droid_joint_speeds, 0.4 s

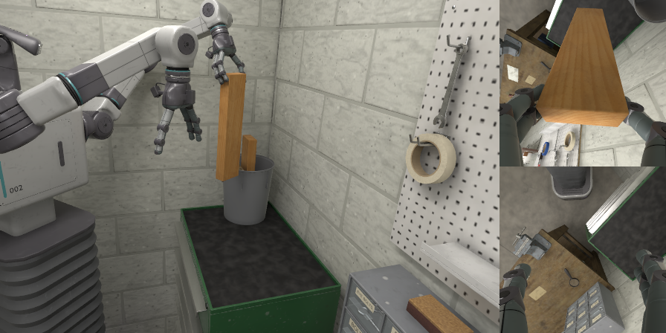R joints 112 -6 -70 60 102 -115 -18, 513 101 527, 0 0 -100, 0 100 0, 126, tips 0 -75 146, 12 74 147, -12 74 147. L joints 7 132 8 77 -40 85 74, 460 471 656, 46 -14 -88, 22 97 -4, 83, tips 0 50 146, 12 -49 147, -12 -49 147. Torso joints 453. Camera 1034 -571 772, -40 85 -34, 89 45 6

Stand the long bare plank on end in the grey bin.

[0.00, 0.00, 0.00, 0.00, 0.00, 0.00, 0.00, 0.00, 0.000, 0.000, 0.000, 0.000, 0.000, 0.000, 0.000, 0.000, 0.000, -0.11, 0.13, -0.19, -0.28, -0.09, -0.09, 0.34, 0.46, 0.000, 0.000, 0.000, 0.000, 0.000, 0.000, 0.000, 0.000, 0.000, 0.000]
